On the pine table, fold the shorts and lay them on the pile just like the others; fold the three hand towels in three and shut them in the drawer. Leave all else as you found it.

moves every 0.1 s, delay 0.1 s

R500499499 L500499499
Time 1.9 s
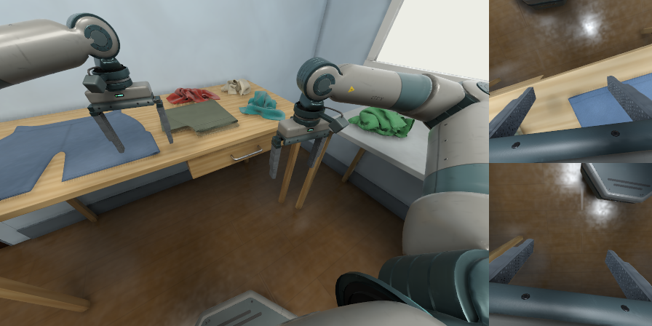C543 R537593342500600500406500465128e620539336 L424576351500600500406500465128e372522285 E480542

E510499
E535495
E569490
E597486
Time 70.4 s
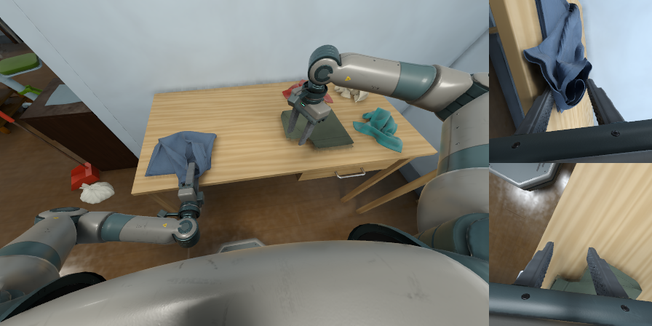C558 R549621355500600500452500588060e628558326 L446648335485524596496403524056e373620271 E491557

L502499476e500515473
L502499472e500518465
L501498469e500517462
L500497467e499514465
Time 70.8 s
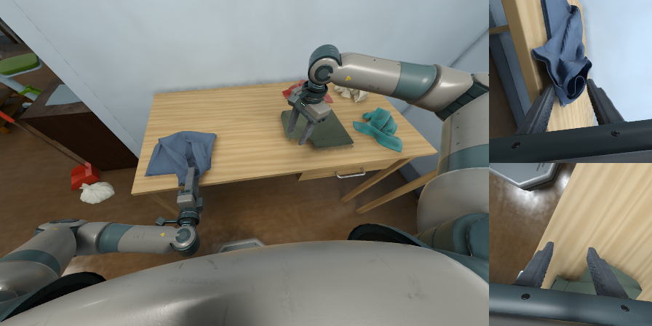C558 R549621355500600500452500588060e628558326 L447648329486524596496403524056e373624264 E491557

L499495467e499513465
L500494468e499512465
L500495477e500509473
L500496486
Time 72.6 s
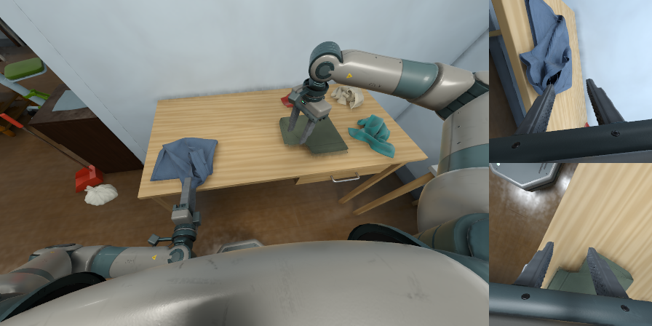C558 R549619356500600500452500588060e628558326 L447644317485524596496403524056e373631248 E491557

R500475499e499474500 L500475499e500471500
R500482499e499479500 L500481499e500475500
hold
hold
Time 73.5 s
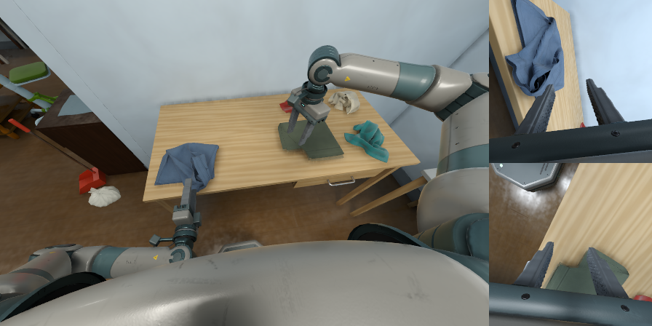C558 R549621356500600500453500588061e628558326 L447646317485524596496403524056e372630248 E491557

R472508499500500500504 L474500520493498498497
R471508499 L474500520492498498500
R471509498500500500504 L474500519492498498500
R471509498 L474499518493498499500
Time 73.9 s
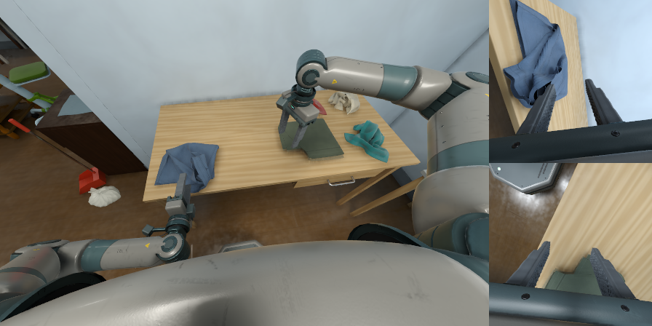C558 R541624356501600500452500588072e622560331 L440646323484531594494405531053e367624250 E491557

R470509498500500500504 L474499517493497499500e481476510
R470510498 L475500517493498499500
R470510498501500501504 L476500516493498499500
R470511498 L476500514492498499500
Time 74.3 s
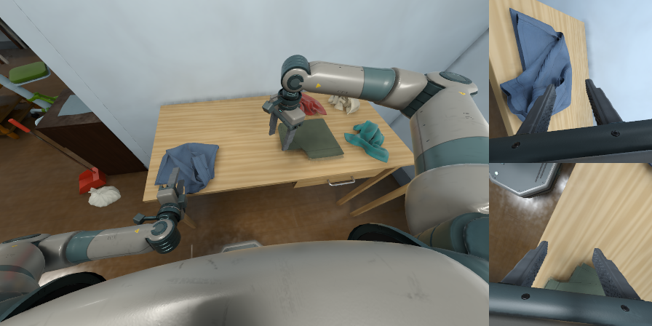C558 R532627355501600500452501588080e614562336 L432647329482538591492408538053e361617253 E491557

R469510497500500501504 L477500513492497498500
R469510497500500500500 L477500511492497498500
R468510497500500500504 L478500510492497498500
R468511496 L478501508491496497500
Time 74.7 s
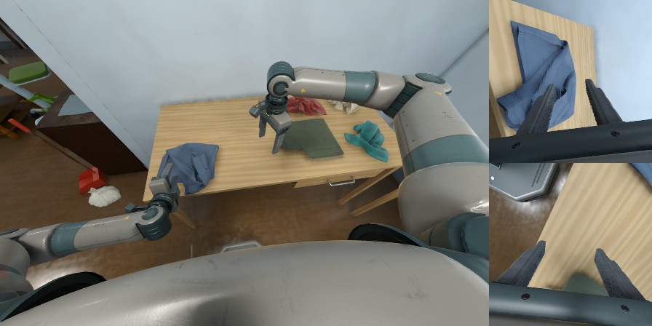C558 R522630355500600500452500588088e606565340 L424647333480546586490411545053e356610254 E491557

R468511496500500500504 L479502507489495495497
R468511495 L479503506487494494500
R468512495501499501504 L479502505486493493500
R468512495 L480503505486493492500
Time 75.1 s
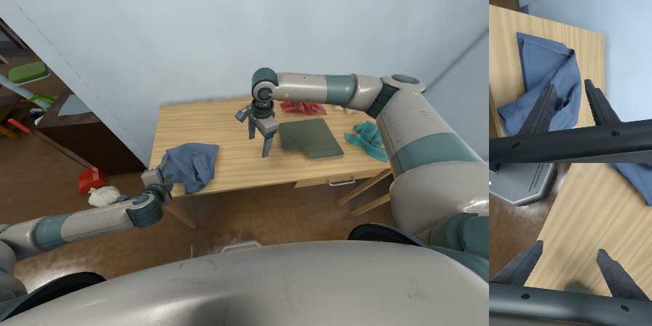C558 R512634354501600499453501588096e596568343 L418648336479556580484417554050e352604255 E491557

R468512494500500501503 L480502504486493492500
R467511495 L481503504486492492500
R467512494500500500503e467507507 L481502504486492492500e491477509
R466512494 L482502503485493492500e492477509
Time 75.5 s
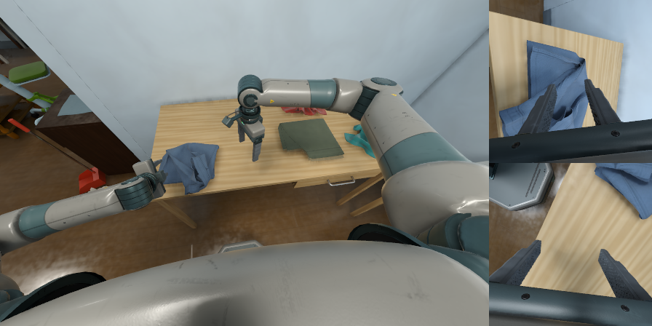C558 R502638353500600500452500588103e587572346 L411649338478569569472428564050e349597256 E491557

R466513494501500500504 L481502503485493492500
R466513494 L482502502485493492500
R466513494500500501503 L482502502486492493497
R465513493 L483502501486493493500
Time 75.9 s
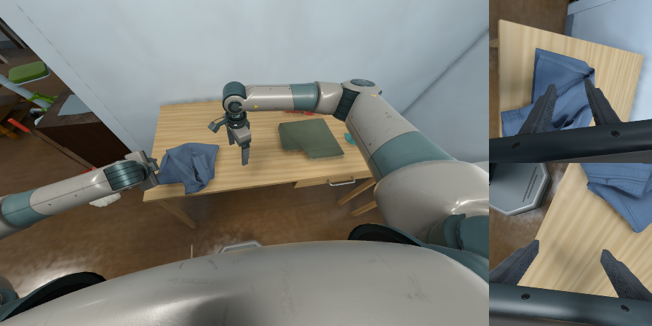C558 R491642351501600500452500588110e576574347 L405650339480581555461442572050e347590258 E491557

R465513493500500501503 L484501501486493492500
R464514493 L484502500486493492500
R464514493501500500503 L484501500486492492500
R464515493 L484502499486492492500
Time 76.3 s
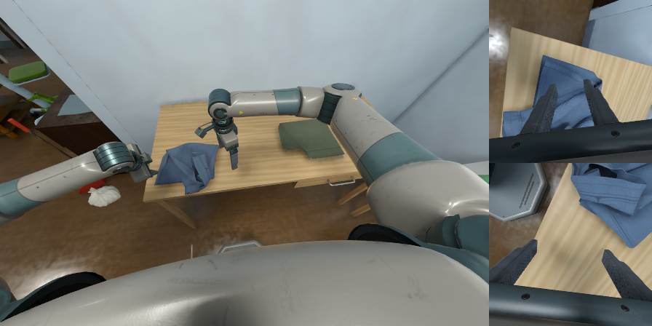C558 R480646349500600500452500588116e565577348 L400651340483590540452457576047e345586259 E491557

R463515493500500500503 L485501499486492492500
R463515493 L485501498485493492500
R462514493500500501503 L486501497485493493500
R462514493 L487500497486493493500
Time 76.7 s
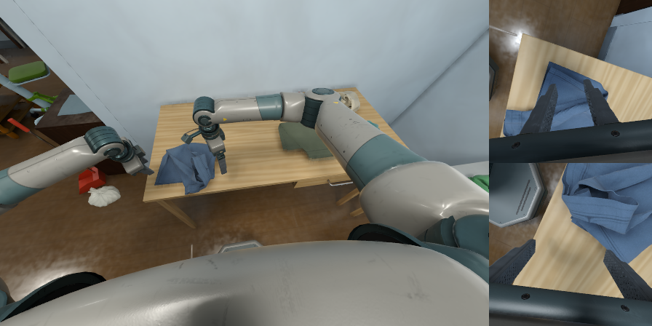C558 R469652347501600499452501588122e554580347 L395652339489596525442473577047e345583260 E491557

R462515493501500501503 L487501496486493493500
R462516492 L488501495486493492500
R463515492 L488500495487493492500
R473510494 L492500495490495494500
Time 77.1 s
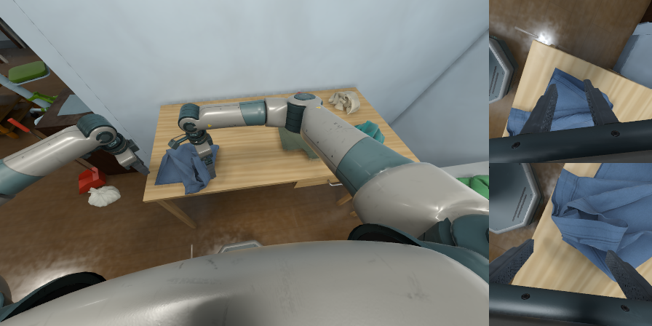C558 R457656345500600500452500588128e542583345 L390653339495600509435490575047e345582263 E491557

L496499497
hold
hold
hold
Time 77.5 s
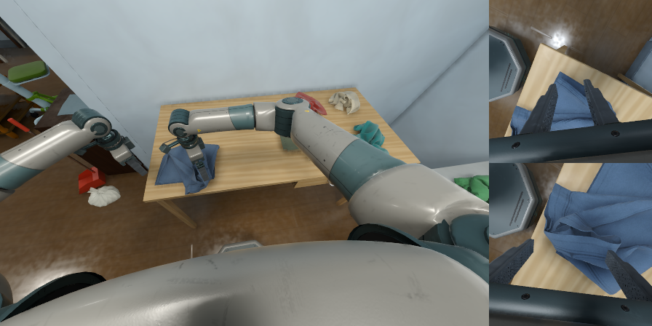C558 R450659344500600500452500588128e535584343 L388653338501600500431500573047e346581264 E491557

hold
hold
hold
hold
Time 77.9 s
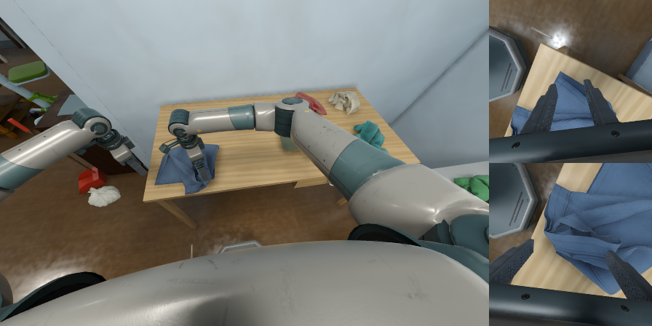C558 R450659344500600500452500588128e535584343 L388653338500600500431500573047e346581264 E491557

R501499499 L502499499
hold
hold
R500507500
R499514500
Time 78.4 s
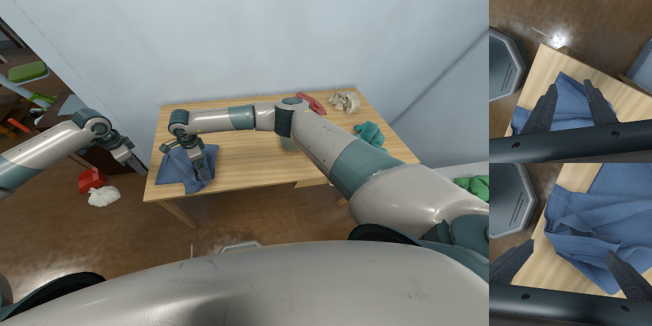C558 R450659344500600500452500588128e535584343 L388653338500600500431500573047e346581264 E491557

R499520500
R498522500
R499523501
R498523501 L501499499
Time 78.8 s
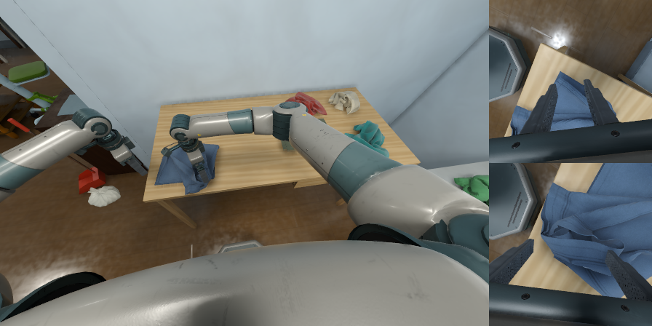C558 R449665344500600500452500588128e534587342 L388653338500600500431500573047e346581264 E491557

R498523501
R498522501
R499515500
hold
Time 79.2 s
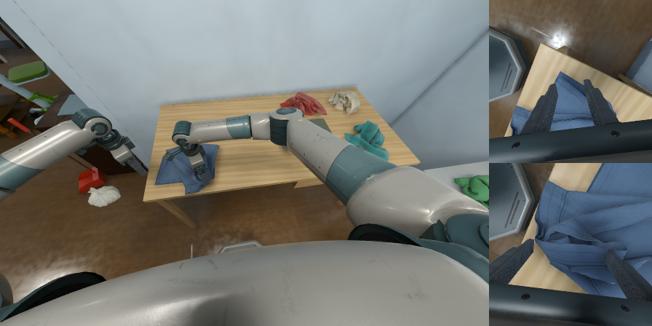C558 R448673345500600500452500588128e532591340 L388653338500600500431500573047e346582264 E491557

R501503499
R501501500500500500490
R501500500500500500490
R501499499500500500490
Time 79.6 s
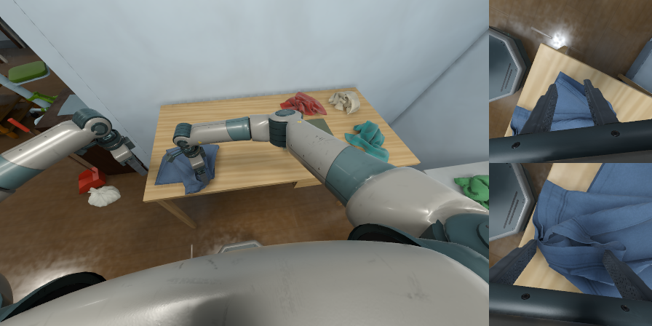C558 R448674345500600500452500588118e532592339 L388653338500600500431500573047e346582264 E491557

R501499499500500500490
hold
hold
R501499499500500500490
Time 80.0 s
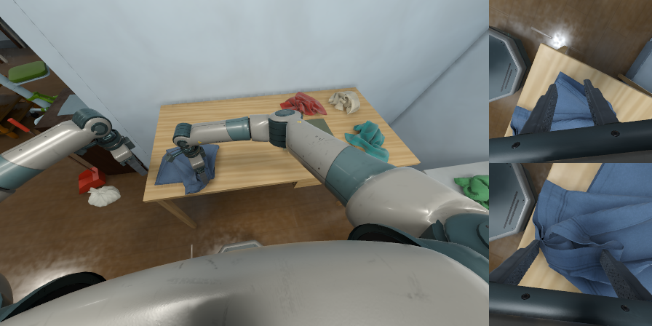C558 R448674345500600500452500588108e532592339 L388653338500600500431500573047e346582264 E491557

R501499499500500500490
R501498499500500500492
hold
hold
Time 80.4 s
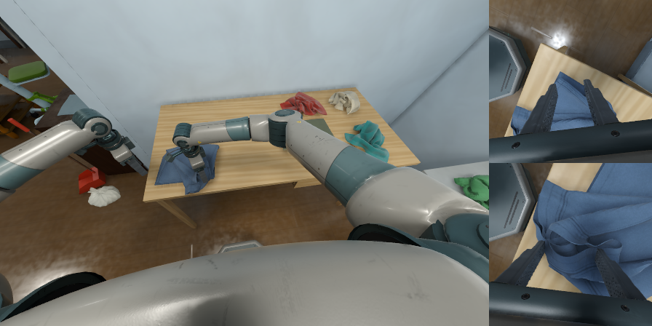C558 R448674345500600500452500588090e532592339 L388653338500600500431500573047e346582264 E491557

hold
R501499499500500500490
R501499500500500500490
R501499500500500500492
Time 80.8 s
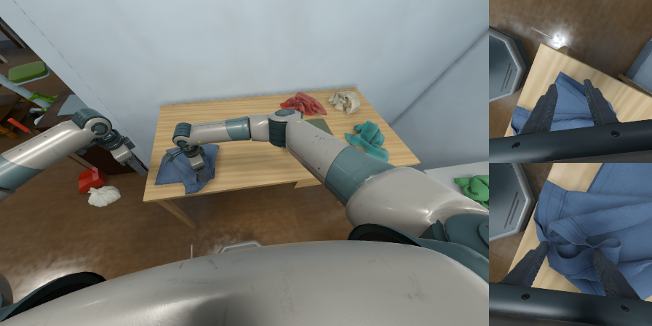C558 R448674345500600500452500588080e532592339 L388653338500600500431500573047e346582264 E491557

hold
R501499499
hold
R501499499500500500490
R501499499500500500490
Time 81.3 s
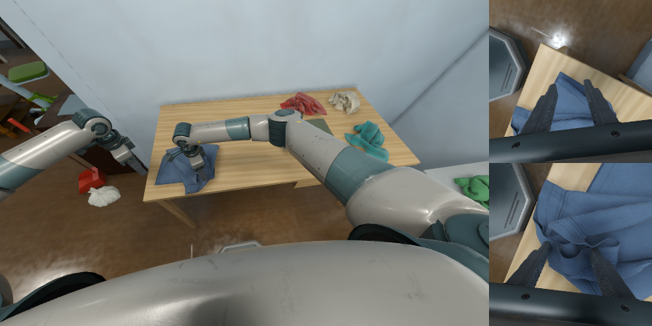C558 R448674345500600500452500588072e532592339 L388653338500600500431500573047e346582264 E491557

R501499499500500500492
hold
hold
hold
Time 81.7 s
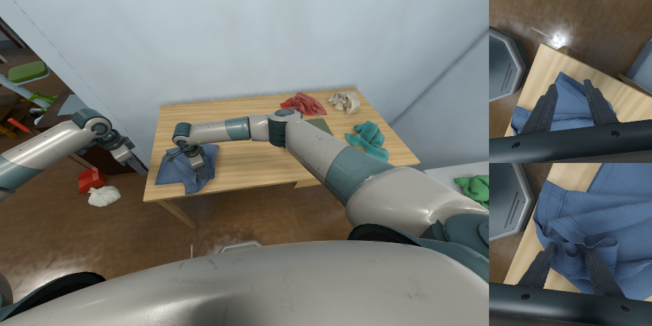C558 R448674345500600500452501588054e531592339 L388653338500600500431500573047e346582264 E491557

R501499499501500501490
R501499499501500501490
R502500499500500500492
R501499499500500500500
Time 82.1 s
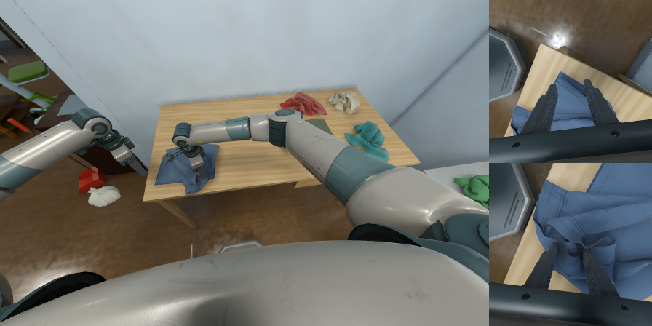C558 R448674345500600500452500588044e532592339 L388653338500600500431500573047e346582264 E491557

R501499499
hold
R501499499500500500490
R501499499500500500490
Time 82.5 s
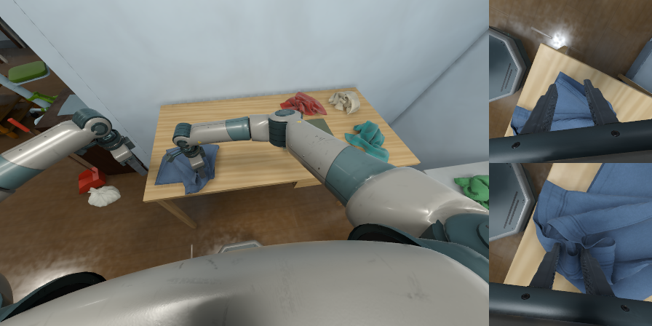C558 R448674345500600500452500588026e532592339 L388653338500600500431500573047e346582264 E491557

R501499499500500500491
hold
hold
R501499500500500500503
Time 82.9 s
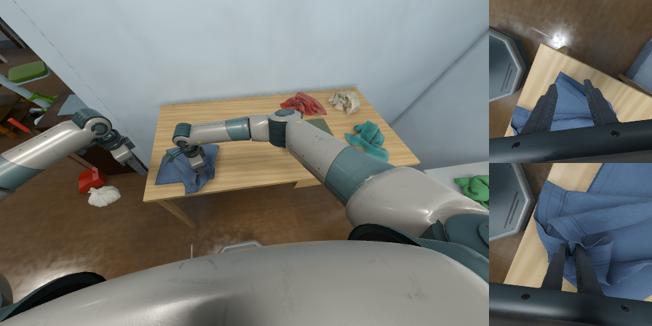C558 R448674345500600500452500588017e532592339 L388653338500600500431500573047e346581264 E491557

R501499500500500500491
R501499500500500500490
R501499499500500500495
R501499499500500500495
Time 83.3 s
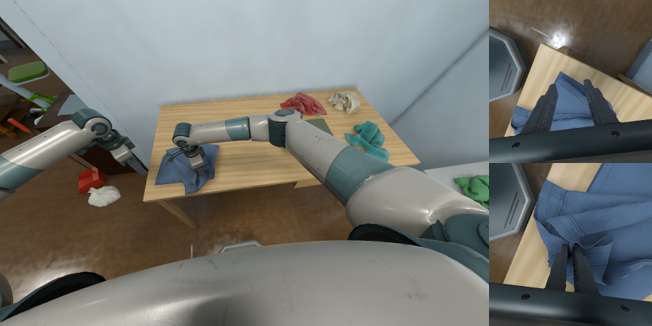C558 R448674345500600500452500588009e531592339 L388653338500600500431500573047e346581264 E491557

hold
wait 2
R502499499500500501490
hold
hold
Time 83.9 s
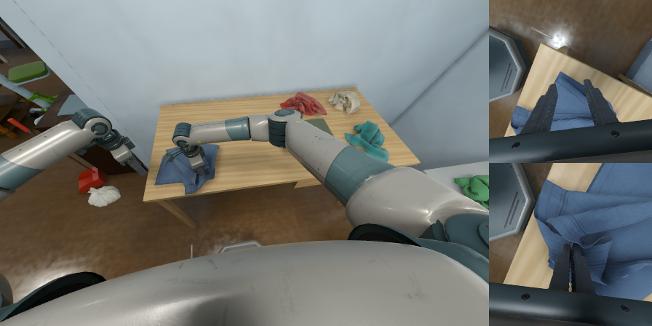C558 R448674345500600500452500588005e531592339 L388653338500600500431500573047e346582264 E491557

R501499499
hold
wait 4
R503495498502495501500
R505491497504491502500
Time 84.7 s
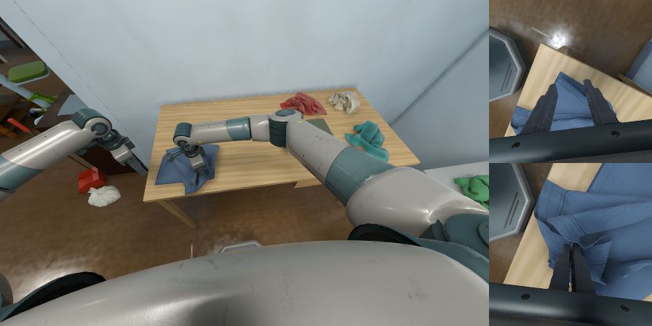C558 R448674345500600500452500588005e532592339 L388653338500600500431500573047e346582264 E491557

R507488496505487503500
R507487495505486504500
R508488495505486504500
R508489495505486504500
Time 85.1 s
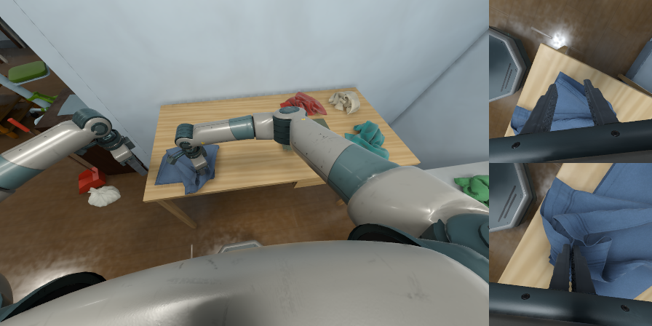C558 R449672344497600504443495582005e536590341 L388653338500600500431500573047e346582264 E491557

R509491495505485504500
R509494494505485504500
R509496493505485506500
R509497493505485508500
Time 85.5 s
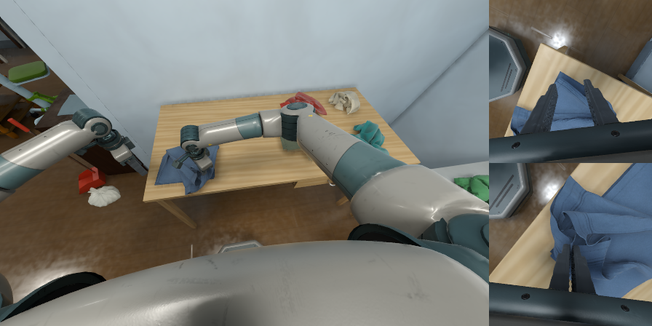C558 R451669343491599509431488572005e541588343 L388653338500600500431500573047e346581264 E491557

R509498492505484509500
R510498492505484510500
R510499490506484510500
R510499490506484511500
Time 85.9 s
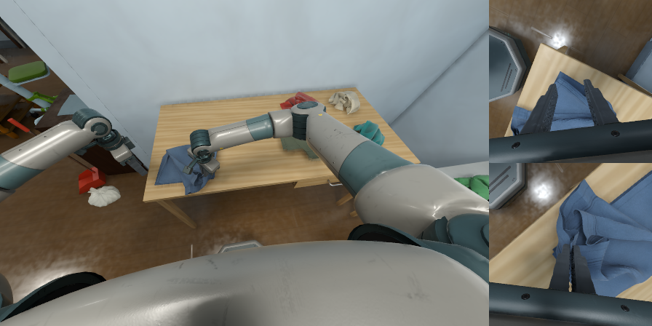C558 R454669341481598512422478559005e550589344 L388653338500600500431500573047e346581264 E491557

R510499489506484511500
R511499489506484511500
R511499489506483511500
R510499490506483511500
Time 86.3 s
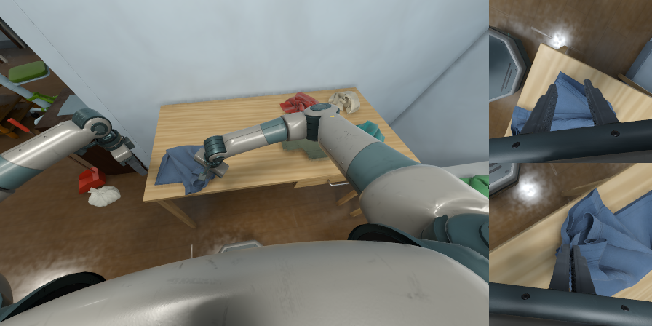C558 R457669338468594514417465543005e561590343 L388653338500600500431500573047e346581264 E491557

R509499491505483511500
R508499492505484511500
R508500492504485511500
R507500492503487512500
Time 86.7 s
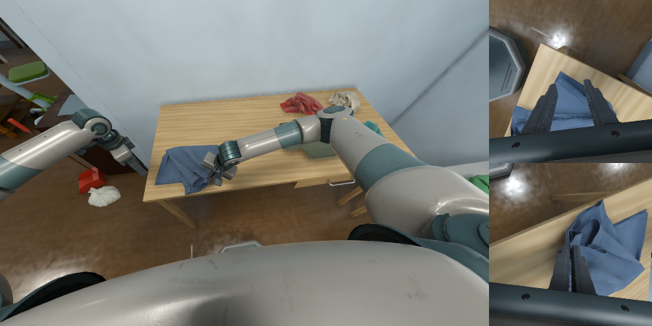C558 R459669335455589512415454526005e571592342 L388653338500600500431500573047e345581264 E491557

R506500492502488512500
R506501493501488512500
R506502493501488512500
R506504493500488512500
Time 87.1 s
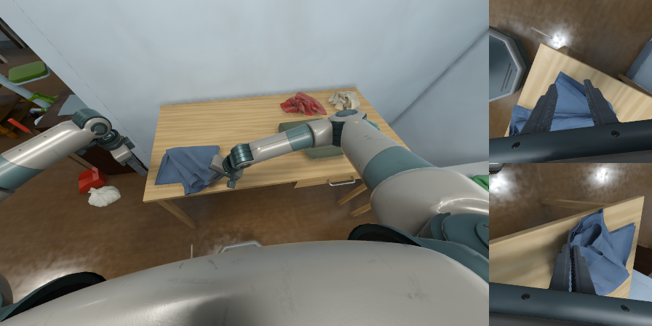C558 R461669333443582508419443513005e581593340 L388653338500600500431500573047e345581264 E491557

R506504493500488513500
R506505494500488513500
R505506493501488513500
R505506494501488512500
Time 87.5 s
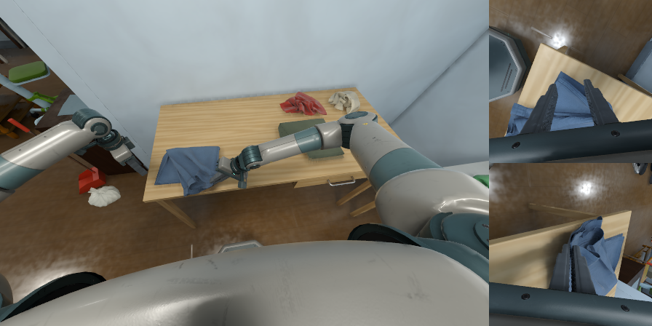C558 R462671331433574499426433503005e588593338 L388653338500600500431500573047e345581264 E491557

R504506494501488512500
R504506495500489511500
R504504497500492509500
R503502499
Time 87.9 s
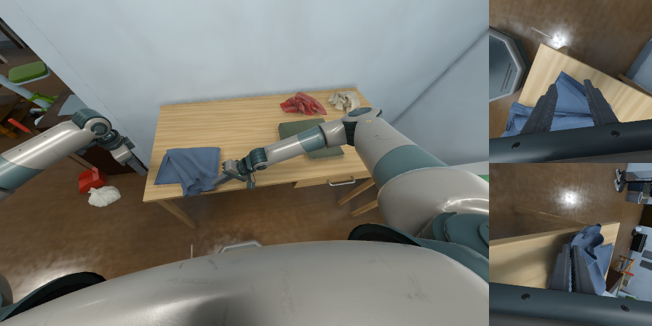C558 R463673330424565491436424493004e589589339 L388653338500600500431500573047e345581264 E491557

hold
hold
hold
hold
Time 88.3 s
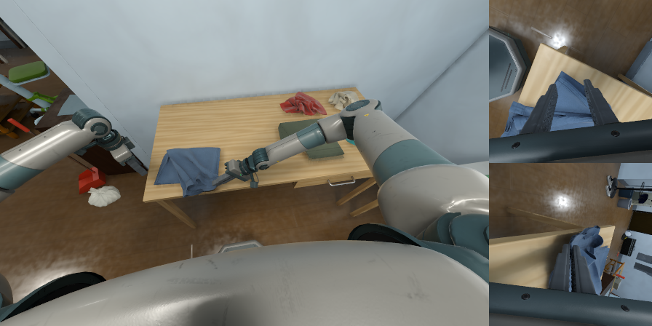C558 R464674330422561488439421491004e588585341 L388653338500600500431500573047e345581264 E491557

hold
hold
hold
R501498497
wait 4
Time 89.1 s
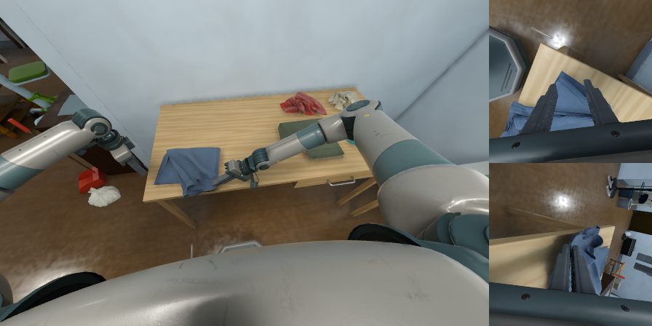C558 R464673330422561488439421491004e588586341 L388653338500600500431500573047e345581264 E491557

hold
L515500498500501501492
L530501497500502501486
L542502496500504501500
L545502496500504500495
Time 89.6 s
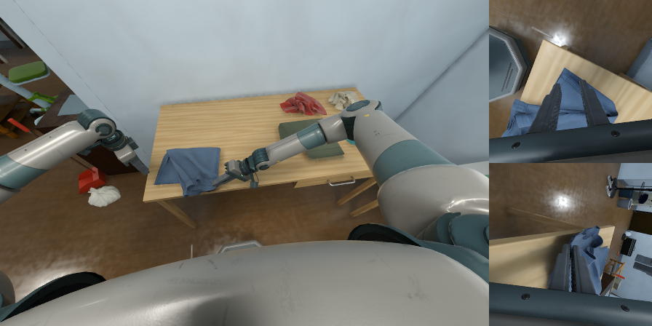C558 R464673330422561488439421491004e588586341 L392654337500600500432500573033e346582265 E491557

L546503495500505500500
L545503495500505500494
L543504495500504500500
L543504496500504500494
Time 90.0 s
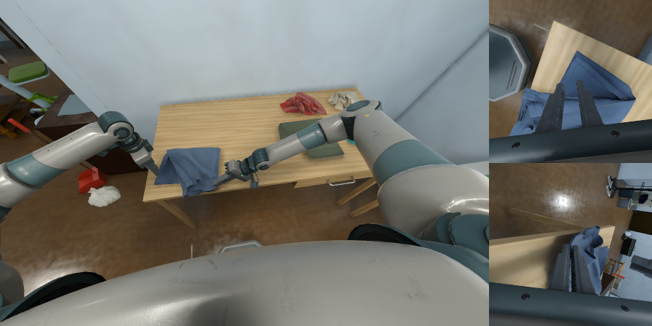C558 R464673330422561488439421491004e588586341 L406655336500600500436500577022e350587271 E491557

L541505496500504500500e517511521
L540505496500505500500
L540505496
L541505496500504499500
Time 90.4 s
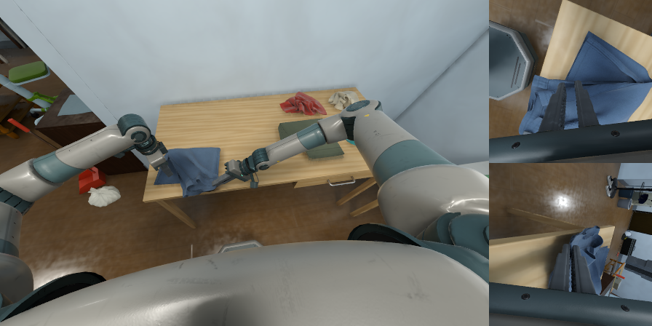C558 R464674330422561488439421491004e588586341 L418657335499600500439500580016e356590277 E491557

L542505496500504499500
L542506496500504500500
L540508496500503500500
L537508497500503500497
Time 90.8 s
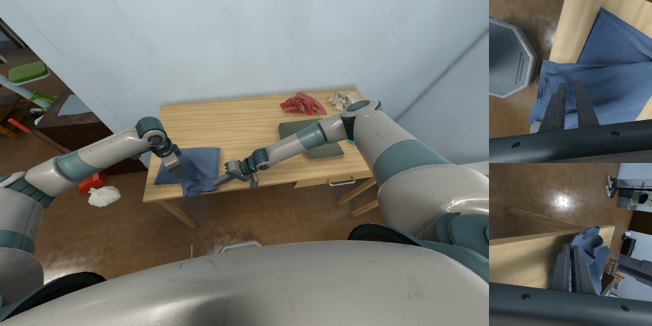C558 R464674330422561488439421491004e588586341 L431659334500600500443500582016e362595283 E491557

L530509498500503500500
L522511498500503500500
L513514498
L506518498
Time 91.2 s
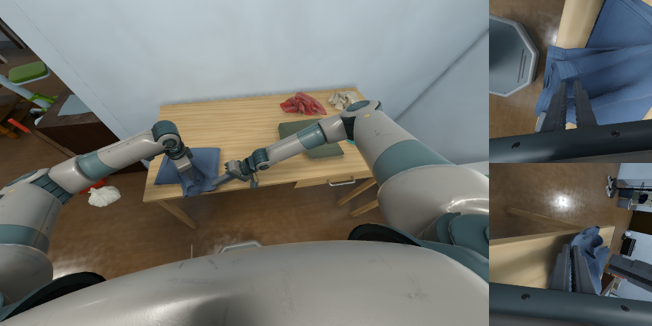C558 R464674329422561488439421491004e588586341 L440662334500600500445500584013e368599288 E491557

L503522499
L501525499
L501526499
L500524499
